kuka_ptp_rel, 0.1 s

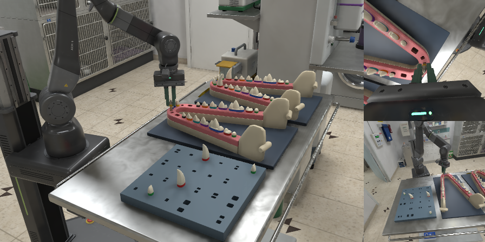R joints -43 24 100 0 57 -69, 397 227 959, 0 -1 -100, -93 -37 0, 12. Torso joints 428. Base. Camera 907 -880 1494, -35 82 -45, 93 37 -5

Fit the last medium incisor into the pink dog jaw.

PTP_REL {A1 0.00, A2 0.51, A3 0.36, A4 0.00, A5 -0.87, A6 0.00}
GRIP(0.0)
